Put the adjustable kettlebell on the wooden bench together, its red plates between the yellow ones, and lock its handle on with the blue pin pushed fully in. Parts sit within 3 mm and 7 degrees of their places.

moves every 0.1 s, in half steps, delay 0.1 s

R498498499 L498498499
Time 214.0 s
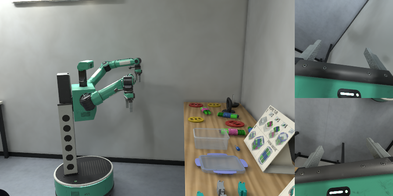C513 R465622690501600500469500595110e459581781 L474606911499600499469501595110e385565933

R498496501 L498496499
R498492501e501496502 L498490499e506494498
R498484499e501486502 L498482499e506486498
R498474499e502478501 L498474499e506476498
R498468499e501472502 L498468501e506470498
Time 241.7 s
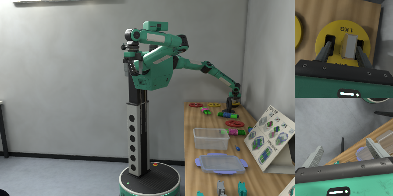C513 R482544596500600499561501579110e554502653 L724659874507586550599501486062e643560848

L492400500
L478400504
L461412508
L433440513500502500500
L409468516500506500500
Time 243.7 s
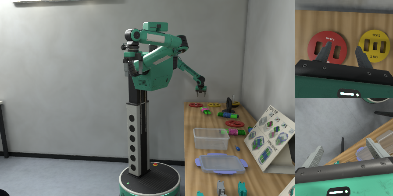C513 R482544596500600499561500579110e554503653 L640646888515586548595500470062e567546902

Re502500499 L452548506498506501500e486506502
L472540503500506500500e498508501
L486528504500504500500e508510498
L494514502e508508498
hold
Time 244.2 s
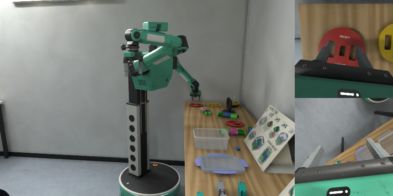C513 R482544596500600499561500579110e554503653 L630657889518587547594499465062e564548902

hold
hold
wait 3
L498500501
hold
hold
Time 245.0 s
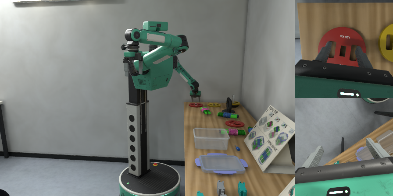C513 R482544596500600499561501579110e554503652 L630658889518587547594500465062e564548902

hold
L497510490
L495524483501500502500
L496534486e530524494
L499538496502500499500
L498530501
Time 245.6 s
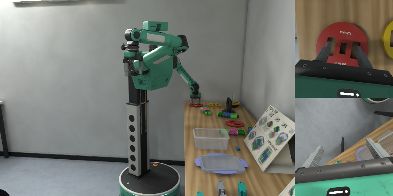C513 R482544596500600499561500579110e554503652 L629663887517587547594501465062e568551902

L496518501
L498508499
hold
hold
L496498501500500500472
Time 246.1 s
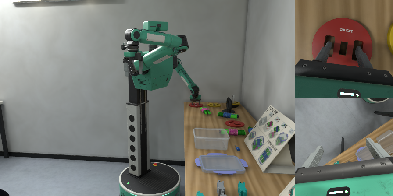C513 R482544596500600499561500579110e554503652 L629668887517586547594500465062e572553901

hold
hold
hold
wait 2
L499480498
L501460498e477484506
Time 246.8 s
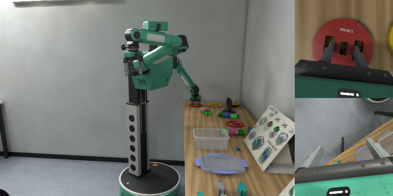C513 R482544596500600499561501579110e554503652 L629669887517586547594501465048e572553901

L507430496e469476506
L511404495e465462507
L527396491501498498500e480466503
L541404491501496498500e496478501
L558412491502496499500e512494499
